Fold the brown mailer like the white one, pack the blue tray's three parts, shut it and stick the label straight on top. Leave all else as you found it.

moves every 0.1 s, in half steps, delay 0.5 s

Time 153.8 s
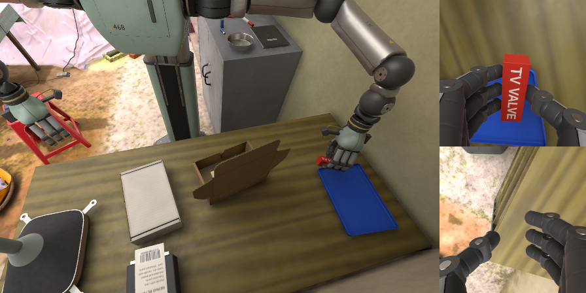C556 R365634351511599493571487431030t500476645i523523646m500523646r477523646e299546398 L595645335485595473518529594022t500521645i523482647m500481646r477481646e583559422

L372480502499540497500e509494467
L372482478506540489500e522482408
L373488464514540479500e523474349
L395498455514534471500
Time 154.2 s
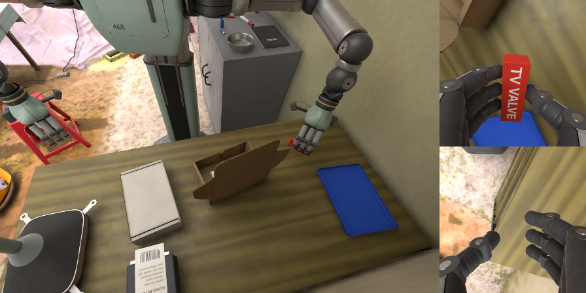C556 R365634351512599493571487431030t500476645i523523646m500523646r477523646e299546397 L570640348476591467543541581022t500521645i523482647m500482646r477481646e580563444

L416512456515530465500
L432518457515526465500
L449524459511522468500
L467528467507518475500e448480378
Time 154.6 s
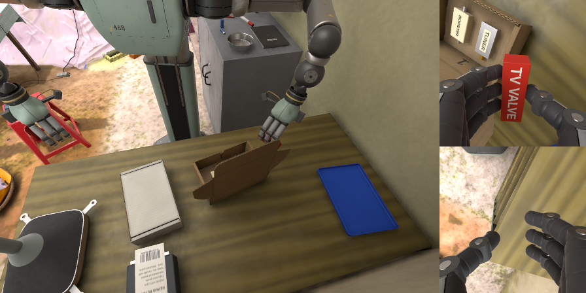C556 R365634351511599493571487431030t500476645i523523646m500523646r477523646e299546397 L542636350472593474567538564022t500521645i523482647m500482646r477481646e581562438

L485516482503510486500e464484432
L498502495e486490478
L501498503
hold
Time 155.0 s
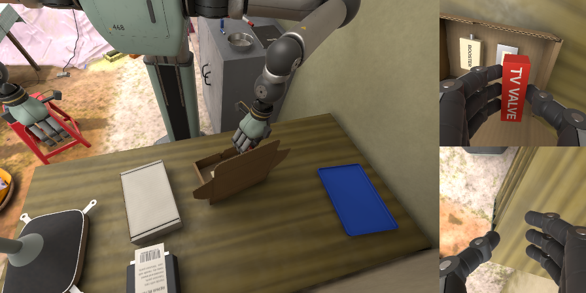C556 R365634351511599493571487431030t500476645i523523646m500523646r477523646e299546397 L523638339491599490586512549022t500521645i523482647m500482646r477481646e579555397

hold
hold
L502500501
hold
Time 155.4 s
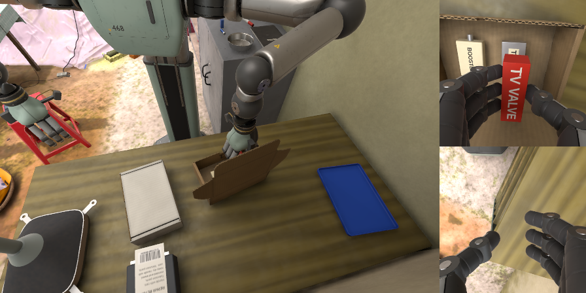C556 R365634351512599493571487431030t500476645i523523646m500523646r477523646e299546398 L519642334503600494591500542022t500521645i523482647m500482646r477481646e573552381

hold
hold
L499502502
L501518503
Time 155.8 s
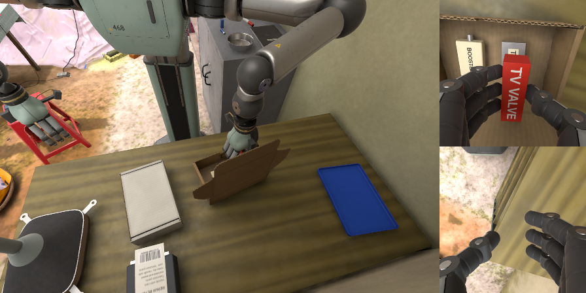C556 R365634351512599493571487431030t500476645i523523646m500523646r477523646e299546398 L519642335503600494591500542022t500521645i523482647m500482646r477481646e573552381

L502536505e494498492
L502552505500498500500
L501560503
L499554502
